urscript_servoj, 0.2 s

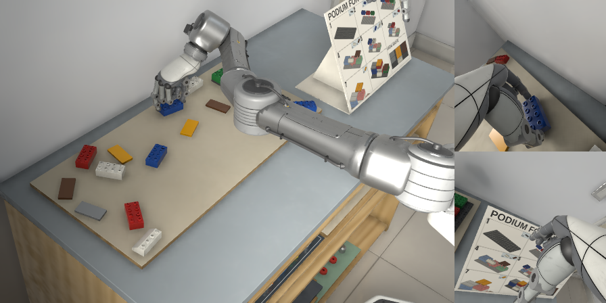R joints 83 60 -40 101 -109 100 -128, 610 -177 299, 0 0 -100, 100 0 0, 104, tips 9 -10 133, 25 112 135, 7 113 135, -11 113 131. L joints 76 36 -72 51 55 -105 122, 797 374 38, 0 0 -100, 10 -100 0, 40, tips 12 -12 134, 16 -88 135, 7 -47 80, -11 -43 71. Torso joints 573. Base. Camera -295 985 979, 60 -45 -66, -54 -84 9
servoj([1.4564, 1.0522, -0.7005, 1.7600, -1.8950, 1.7461, -2.2366]) # right
rq_move(0) # right
set_thumb([0.009, -0.010, 0.133]) # right
set_index([0.025, 0.112, 0.135]) # right
set_middle([0.007, 0.113, 0.135]) # right
set_ring([-0.011, 0.113, 0.131]) # right
servoj([1.3312, 0.6294, -1.2482, 0.8873, 0.9637, -1.8272, 2.1314]) # left
rq_move(157) # left
set_thumb([0.012, -0.012, 0.134]) # left
set_index([0.016, -0.088, 0.135]) # left
set_middle([0.007, -0.047, 0.080]) # left
set_ring([-0.011, -0.043, 0.071]) # left
set_torso([0.573])
set_base([0.000, 0.000, 0.0000])

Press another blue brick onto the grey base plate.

rq_move(197) # left
set_thumb([0.013, -0.025, 0.133]) # left
set_index([0.018, -0.075, 0.135]) # left
set_middle([0.007, -0.047, 0.077]) # left
set_ring([-0.011, -0.043, 0.068]) # left
set_base([0.000, 0.000, -0.0001])
